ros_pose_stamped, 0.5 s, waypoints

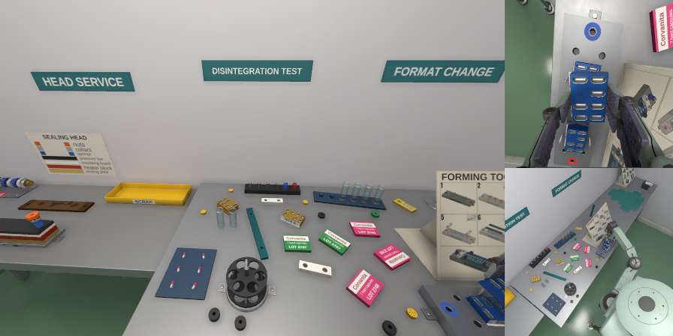R 578 -497 116, 1 0 -100, 97 26 0, 49. Base. Camera 245 15 541, 86 14 -49, 16 -99 0
pose: {position: {x: 0.5784, y: -0.4965, z: 0.1164}, orientation: {x: 0.608, y: 0.794, z: 0.001, w: 0.003}}
gripper: {position: 0.0493}
base: {forward: 0.0000, left: 0.0000, turn_left: 0.000}

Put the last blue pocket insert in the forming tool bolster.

pose: {position: {x: 0.5789, y: -0.4959, z: 0.1170}, orientation: {x: 0.608, y: 0.794, z: 0.001, w: 0.002}}
gripper: {position: 0.0397}
base: {forward: 0.0448, left: 0.0065, turn_left: -0.084}
